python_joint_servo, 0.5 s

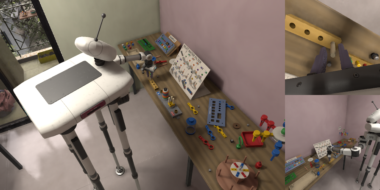R joints -76 92 99 95 89 80 139, 712 263 74, 2 1 -100, -37 93 0, 27. Torso joints 668. Base. Camera -228 -920 1334, 41 58 -70, 76 -65 -10
arm.servo_j([-1.327, 1.609, 1.735, 1.658, 1.562, 1.393, 2.430])
arm.gripper.move(0.027)
torso.move(0.668)
base.move(0.000, 0.000, 0.000)

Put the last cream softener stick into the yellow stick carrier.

arm.servo_j([-1.327, 1.609, 1.735, 1.659, 1.562, 1.393, 2.434])
arm.gripper.move(0.008)
